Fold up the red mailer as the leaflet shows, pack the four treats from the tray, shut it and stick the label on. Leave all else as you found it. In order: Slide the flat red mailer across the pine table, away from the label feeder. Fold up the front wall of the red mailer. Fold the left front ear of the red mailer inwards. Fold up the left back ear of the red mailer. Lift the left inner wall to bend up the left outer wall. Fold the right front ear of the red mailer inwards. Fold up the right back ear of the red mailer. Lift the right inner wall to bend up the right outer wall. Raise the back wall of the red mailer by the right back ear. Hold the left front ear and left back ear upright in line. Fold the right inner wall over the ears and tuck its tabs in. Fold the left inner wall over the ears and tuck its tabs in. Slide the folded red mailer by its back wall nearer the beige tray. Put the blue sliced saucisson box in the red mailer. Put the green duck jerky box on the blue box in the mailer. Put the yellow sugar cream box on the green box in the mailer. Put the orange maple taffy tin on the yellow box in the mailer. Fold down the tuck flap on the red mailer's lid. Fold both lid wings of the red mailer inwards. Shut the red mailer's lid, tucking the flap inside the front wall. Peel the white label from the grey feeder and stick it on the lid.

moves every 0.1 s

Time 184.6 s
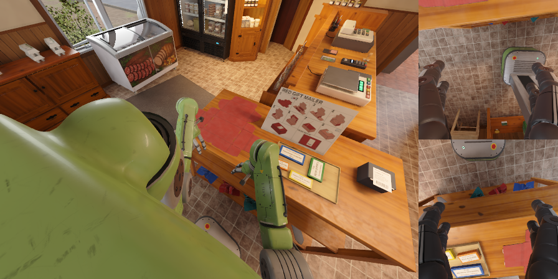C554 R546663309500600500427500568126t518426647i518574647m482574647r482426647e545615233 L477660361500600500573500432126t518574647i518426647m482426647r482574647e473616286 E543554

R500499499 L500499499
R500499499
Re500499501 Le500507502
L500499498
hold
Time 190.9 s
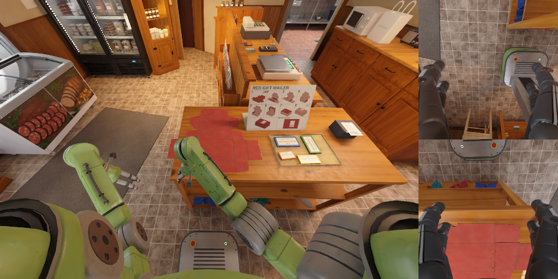C552 R481663319500600500400500501126t518426647i518574647m482574647r482426647e532615263 L396661311500600499600500499126t518574647i518426647m482426647r482574647e443618253 E500552

hold
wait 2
R504495522508495498500t500502500i500499500m500499500r500501500 L504499504500505501500t500498500i500502500m500502500r500498500
R507490545516490496500t500507500i500493500m500493500r500507500 L507499510500510502500t500493500i500507500m500507500r500493500
R509485557520488494500t500512500i500488500m500488500r500512500 L508500513500513503500t500488500i500512500m500512500r500488500
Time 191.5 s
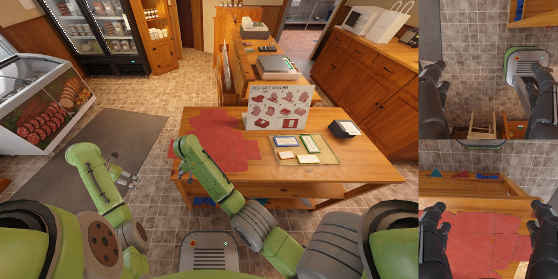C552 R482662329503599510400503494126t518429647i518571647m482571647r482429647e531615266 L397660313499600499600501493126t518571647i518429647m482429647r482571647e443619254 E500552

R510483557520487493500t500511500i500489500m500489500r500511500 L508500513500513503500t500489500i500511500m500511500r500489500
R511480556520487491500t500509499i500490499m500490499r500510499 L509500512500513502500t500491500i500511500m500511500r500489500
R512477555520487490500t500506500i500489500m500489500r500511500 L509499512501513502500t500494500i500511500m500511500r500489500
R513473554520487489500t500504500i500489500m500489500r500511500 L509500512501513502500t500496500i500511500m500511500r500489500
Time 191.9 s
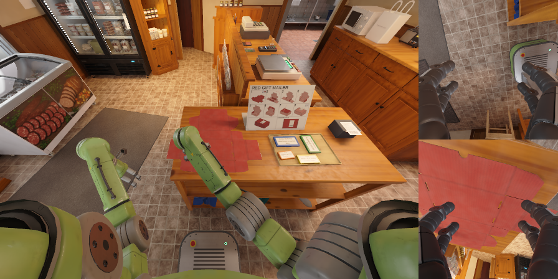C552 R487654352510592537404519479098t518442647i518556647m482556647r482444647e528614270 L400661318495600500597505474098t518558647i518444647m482444647r482556647e443620255 E500552

R514470553520487487500t500505500i500488500m500488500r500512500 L508500513500513503500t500495500i500511500m500511500r500489500
R515467552520487486500t500507500i500489500m500489500r500511500e496496512 L508500513500513503500t500493500i500511500m500511500r500489500
R515464552520487484500t500508500i500489500m500489500r500511500e497494511 L509499513500513503500t500492500i500511500m500511500r500489500
R515460550520487482500t500509500i500488500m500488500r500512500 L509499513501514502500t500491500i500512500m500512500r500488500
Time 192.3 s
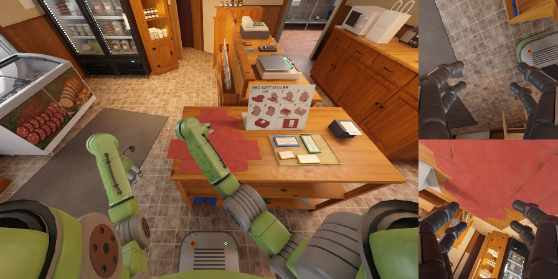C552 R492641375517577562415543470077t518450647i518543647m482543647r482457647e526612276 L403661324491600501590509457077t518550647i518457647m482457647r482543647e443622258 E500552

R515457549520487480500t500509500i500488500m500488500r500512500 L509499514501514502500t500491500i500512500m500512500r500488500
R514455546520487478500t500509500i500489500m500489500r500511500 L509500514500514503500t500491500i500512500m500512500r500488500
R513453544520487476500t500509500i500495500m500495500r500505500 L509500514500514503500t500492500i500505500m500505500r500495500
R513452540519487475500t500511500i500495500m500496500r500504500 L510500514500515503500t500489500i500505500m500505500r500495500
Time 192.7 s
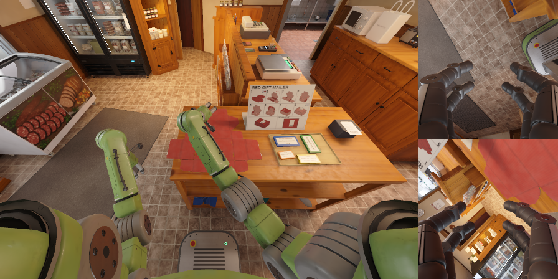C552 R498622395524551583439574472054t518461647i518531647m482531647r482469647e525610281 L407661330488599503579512439054t518539647i518470647m482470647r482530647e443623261 E500552

R511450537518488473500t500504500i500498500 L510500514501515503500t500495500i500502500m500502500r500498500
R509451533517489471500t500508498i500485496m500485496r500515496e500498507 L510499515501515503500t500492498i500515496m500515496r500485496e500508509
R507452530516489470500t500502500i500499500m500499500r500501500e501494511 L510500515500515503500t500497500i500501500m500501500r500499500e500505507
R504454526515490469500t500504499i500496499m500496499r500505499 L510500515500515503500t500495499i500504499m500504499r500496499
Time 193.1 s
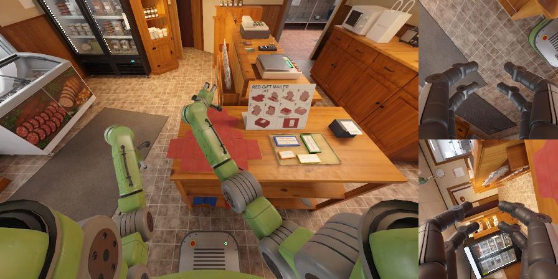C552 R501601410523521595477596484036t518470646i518522645m482522645r482478645e525608286 L410660336485599506563515424036t518530646i518478645m482478645r482522645e444625264 E500552

R502454523515491468500t500502501i500506502m500506502r500494502 L510499515500516503500t500498500i500494501m500494501r500506501
R499460519514491467500i500504501m500504501r500496501 L510500515500516503500
R497463517514492467500 L510499516501516503500t500500501i500496501m500496501r500504501
R494467514513492466500 L510500516501516503500
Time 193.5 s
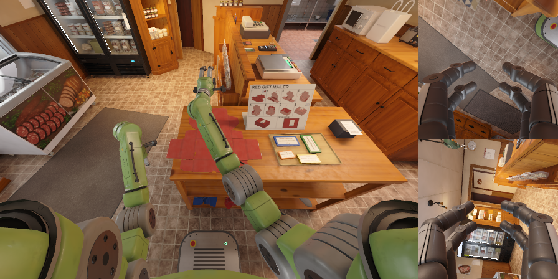C552 R501584419515493599523597503040t518472647i518527647m482527647r482473647e526606290 L414661343482598510544517412039t518528646i518473646m482473646r482527646e444626267 E500552

R492471512512493465500 L510500515500517503500
R490476509511494464500 L511499516500517503500
R489481508511494464500 L511500516500517503500
R488488507510494464500 L510500516501517503500
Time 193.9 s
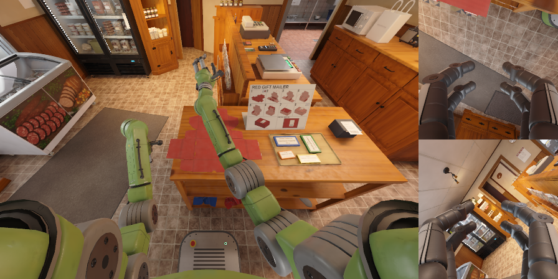C552 R496573424498475597567572520040t518472647i518528647m482528647r482472647e527605294 L418661350481597514520518404041t518528647i518472647m482472647r482528647e445627270 E500552

R488493506509494464500 L510499516501517503500
R488499504508495463500 L511499516501517503500
R489504503508496463500 L511500516500517503500
R492509503508496463500 L510500517500517503500
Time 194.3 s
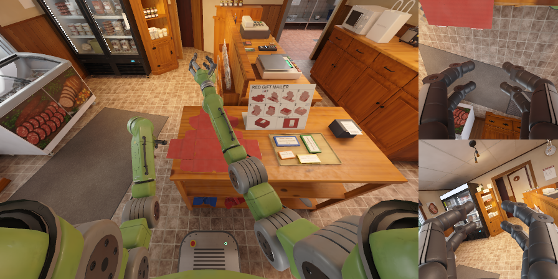C552 R489573426476471593591526531040t518472647i518528647m482528647r482472647e530604296 L422661358481596519495519402041t518528647i518472647m482472647r482528647e446628274 E500552

R496513503507497463500 L510500517501517504500
R501518503507498463500 L510500516501517504500
R505521503507499463500 L510499516501516503500
R508524502506499463500 L510499516500516503500
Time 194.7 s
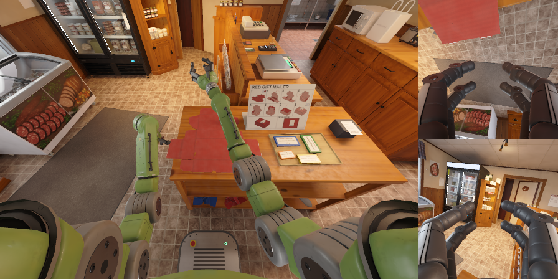C552 R488580428460479589590472534040t518472647i518528647m482528647r482472647e534605298 L426662365482595524471518406041t518528647i518472647m482472647r482528647e446628278 E500552

R509526502506498464500 L510500516500517503500
R512529502505498464500 L510500516501517503500
R514531502505497464500 L509500515501516503500
R517532501504497464500 L509500515500516503500
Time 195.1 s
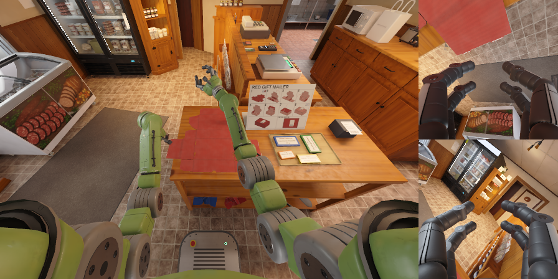C552 R492591429452493587567433532040t518472647i518528647m482528647r482472647e538607300 L429662371483595528451517414041t518528647i518472647m482472647r482528647e447628281 E500552

R519534500503496465500 L510499515500516503500
R521536498502495466500 L510500515501516503500
R524537497502495466500 L509500515501515503500
R526537496502494466500 L508500515501515503500
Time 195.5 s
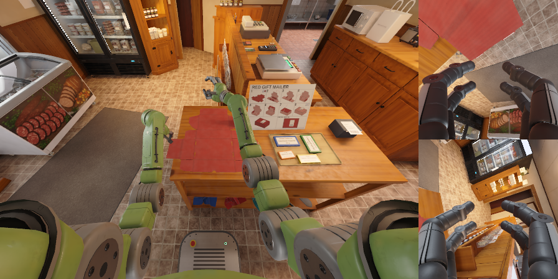C552 R501609429449518584518407531040t518472647i518528647m482528647r482472647e542608300 L433663379486594531431514429041t518528647i518472647m482472647r482528647e447627285 E500552

R528537495501493467500 L508499514500515503500
R531536494499492468500 L508500513500515503500
R533536492498492469500 L509499514501514502500
R535536490498491469500 L509500514501514502500
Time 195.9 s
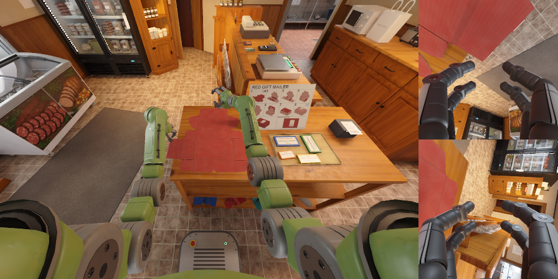C552 R513625427454541579471409530040t518472647i518528647m482528647r482472647e546609301 L437663385490593534417511446041t518528647i518472647m482472647r482528647e448625289 E500552

R536536489497490470500 L508499514500514502500
R539533487496490471500 L507499513500514503500
R540532485495490472500 L507499513501514503500
R542531483494489473500 L508500512501513503500
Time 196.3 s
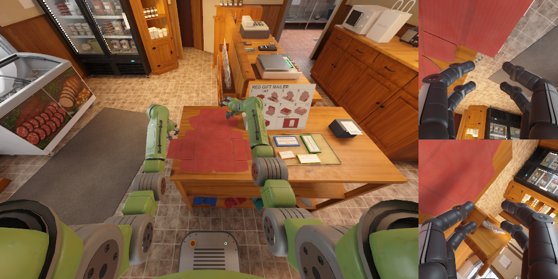C552 R529640422464562570433431527040t518472647i518528647m482528647r482472647e550610301 L440663391493593536407507464041t518528647i518472647m482472647r482528647e448623294 E500552

R542530482492489473500 L508499512500513502500
R544528480491488474500 L507499512500513502500
R545527478491488475500 L507499513501513502500
R546524476490487476500 L507500512501513503500
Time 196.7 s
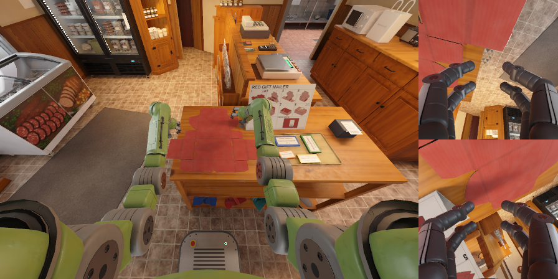C552 R548653414480580557409463519040t518472647i518528647m482528647r482472647e554609301 L443663397497593537402504481041t518528647i518472647m482472647r482528647e448621298 E500552

R546522474489487477500 L507499512500513503500
R547519472487487478500 L507500512500513502500
R545517472487488480500 L506499511501512502500
R529510482492493487500 L504499506501507501500
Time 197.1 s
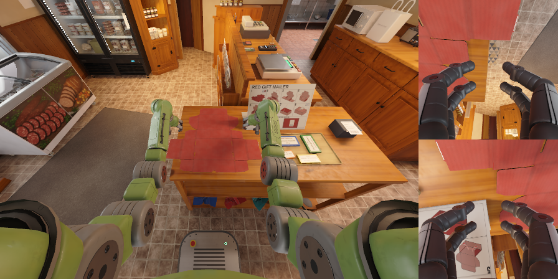C552 R567662403497591540400495504040t518472647i518528647m482528647r482472647e558609301 L446663403500593537400500500041t518528647i518472647m482472647r482528647e448617303 E500552

Le500501506
R500499498499500499500 L500499499500500500500
hold
hold
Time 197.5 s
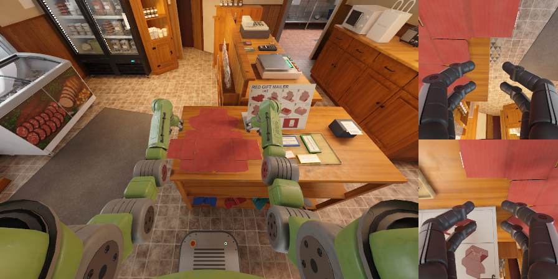C552 R570663401500593537400500502040t518472647i518528647m482528647r482472647e558609301 L446663403501593537400500502041t518528647i518472647m482472647r482528647e448618303 E500552

hold
hold
L500498498
R499498498
hold
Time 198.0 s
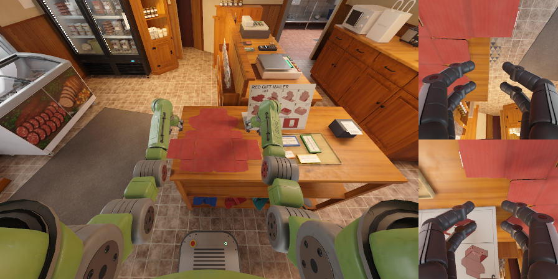C552 R570663401500593537400500502040t518472647i518528647m482528647r482472647e558609301 L446663403501593537400500502041t518528647i518472647m482472647r482528647e448618303 E500552

L499499498
hold
hold
R500510500 L500510500
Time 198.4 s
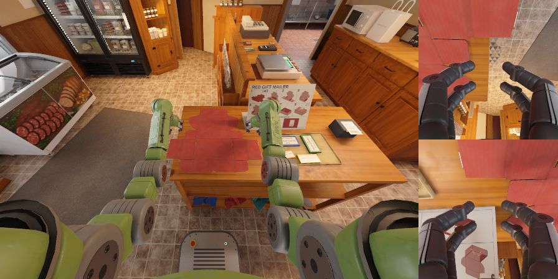C552 R570663401500593537400500502040t518472647i518528647m482528647r482472647e558609301 L446663403501593537400500502041t518528647i518472647m482472647r482528647e448618303 E500552

R500521502499500500500 L500521501
R500528502 L500528502499500500500
R500526503499500500500 L500527503
R500527502498500500500 L500527502
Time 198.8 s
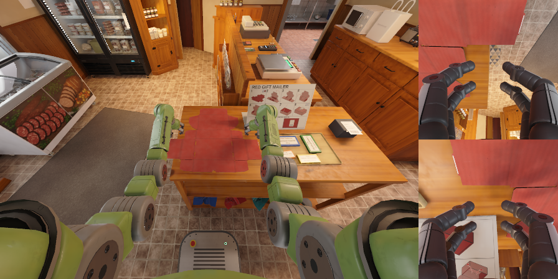C552 R570673402500593536400500502040t518472647i518528647m482528647r482472647e558610303 L446673404501593536400500502041t518528647i518472647m482472647r482528647e448618304 E500552

R500524502 L500525501500500500500
R500518500 L500519501
R500511499 L500510500
R500505498 L500505498
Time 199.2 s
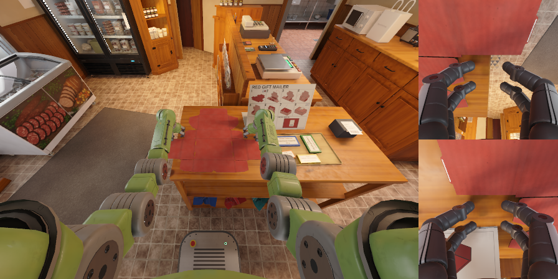C552 R570681403500594535400500502040t518472647i518528646m482528647r482472647e559610305 L446681405501593536400500502040t518528647i518472647m482472647r482528647e448618305 E500552

R500506496 L499504496
R500506491499500499500 L499504491
R500506485i500501500 L499504485
R499506478497500500500 L499504480497500501500
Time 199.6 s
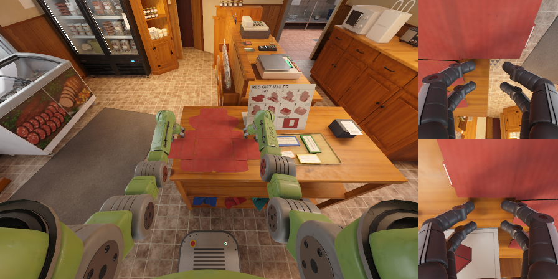C552 R570681402501594535400500502039t518472647i518527646m482528647r482472647e558612304 L446681404501593537400501502040t518528647i518473646m482472647r482528647e448621303 E500552

R499506474497500500500 L499504476496500501500
R499506471496500500500i500502501 L499504472496501501500
R498506469496500500500 L499504469496501500500i500498501
R498506466495500500500 L498505467495500500500
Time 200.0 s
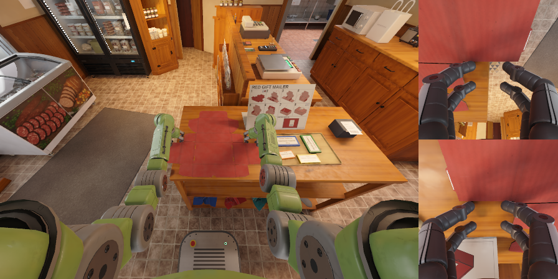C552 R570681392501595531400500502039t518472647i518527646m482528647r482472647e557616296 L446681394501595533400501502039t518528647i518473646m482472647r482528647e448626296 E500552

R498506465495500500500 L498505466494500501500
R498506465495500500500t501499500i500503502 L498504466494500501500e500513480
R498506467495500500500e498504480 L498504468495500501500i500497502e500513482
R498506470495500500500i500504502 L498504471495500501500e500511484
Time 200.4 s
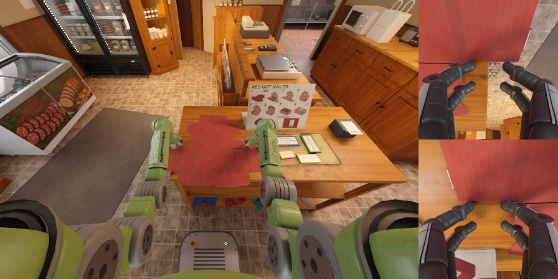C552 R569681380501596526400500502039t519472646i518526646m482528647r482472647e556620287 L445682381501596527400501502039t518528647i518473646m482472647r482528647e448631288 E500552

R499506473495499500500 L498505474495501501500
R499506477496499500500 L498505478i500497501
R499506481i500505502 L499505481497500500500i500497501
R499506487 L499505487
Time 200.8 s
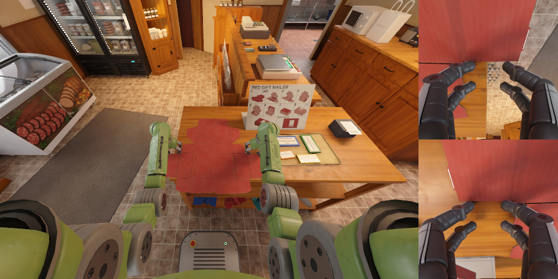C552 R569682371500597523400500502040t519472646i518527646m482528647r482472647e556621281 L444682373501597523400501502040t518528647i518473646m482472647r482528647e448634283 E500552

L499504493498500501500
L500504497i500496501
hold
Ri500505502 B499500500
